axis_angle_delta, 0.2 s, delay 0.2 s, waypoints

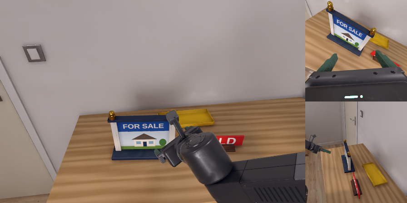R 381 228 257, 79 16 -60, 43 -84 34, 110. Camera -43 293 682, 84 -1 -54, -3 -100 -3

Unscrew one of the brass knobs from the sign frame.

position: 1.8 -0.4 0.4; rotation: 0.59 0.14 -0.79 20.2; gripper: 5.5
